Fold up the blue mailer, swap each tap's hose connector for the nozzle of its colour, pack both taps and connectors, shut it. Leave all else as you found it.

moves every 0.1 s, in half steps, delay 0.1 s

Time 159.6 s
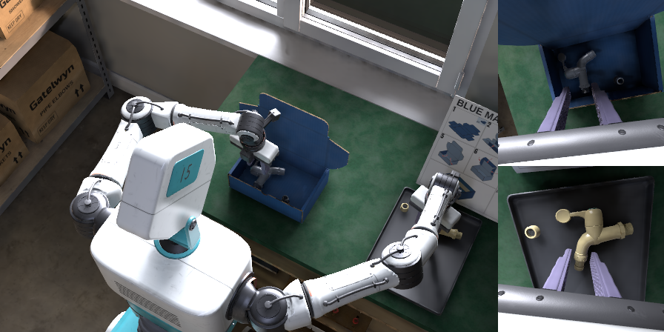C558 R609948469500600500571500430037e573858407 L492923512505598517582506444041e416866516

hold
hold
R500500500500500500463
R500500500
hold
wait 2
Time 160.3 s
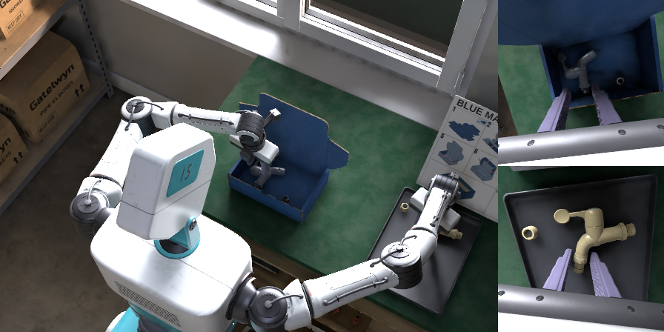C558 R609949469500600500571500430033e573859407 L492923512505598517582506444041e416866516

hold
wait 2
R500468500501502502500 L473482490487508475503
R498438501504504505500 L446464480473516448506
R494426502504506505500 L435458475468520439500
R494434502503508508500 L441464469468522439509
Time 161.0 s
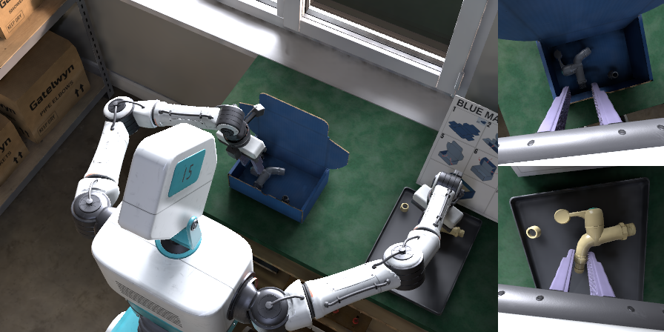C558 R609943469498600501570502429025e574856405 L486919510524597506578484440041e398870518

R482440503506516518500 L448472466469520441500
R460440509508524531500 L451476464469520441500e341520430
R435442515509526536500e501486487 L455480461471520439500
R416446516509526533500e507482468 L457484464473516438500
R404450517509526533500e510488459 L461492466472514441500
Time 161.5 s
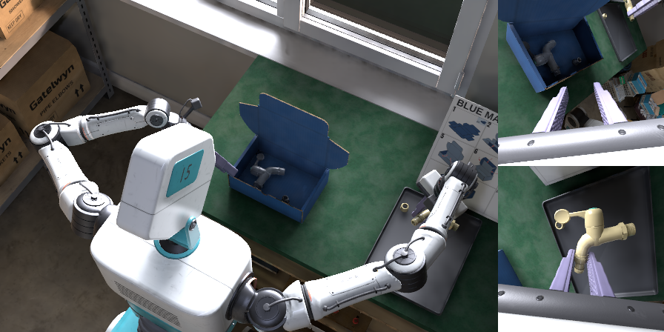C558 R600925471478597509555520419025e574851402 L472911500571565473541431440050e351878503

R398454522509526533500e508494457 L464496467475514444500
R393460523509526533500e509502454 L464502464476514443500
R390462525510526535500e506506451 L465508461476514439500
R390468522506526540500e505510462 L473506470480510452500e502562472
R394474520501524546500e504512478 L488500487491504477500
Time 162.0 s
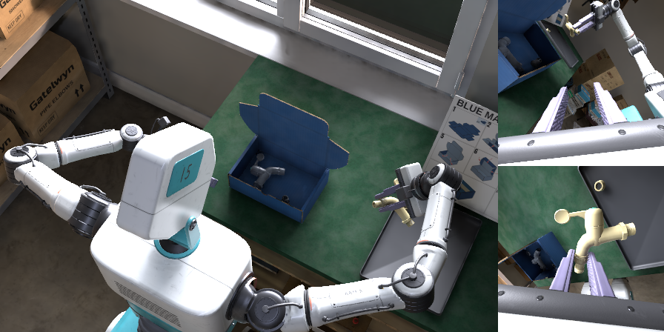C558 R571913477455585526524539411025e576850389 L461911490587510453488410458050e338884489

R395478519500520547500
R395480522498520546500
R393480523497520547500
R392482521498520548500e504548482
R395482522500520547500e503560480 Le500500500
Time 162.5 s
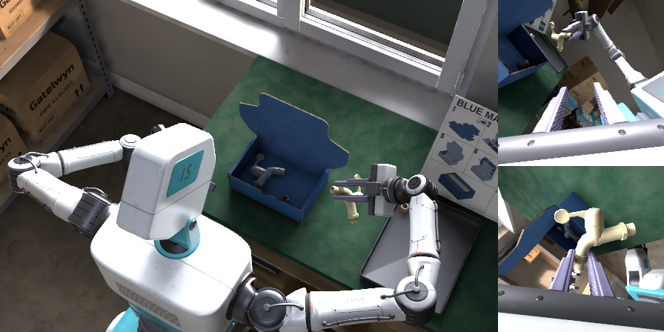C558 R539906484427557538483539410025e578858384 L460911489587500451478410462050e338889487

R398482522498520546500e499560486
R396484521496516542500e497562492
R397486518495510538500e495560506
R400486518496506535500e492560516
R398486519497504534500e486570525
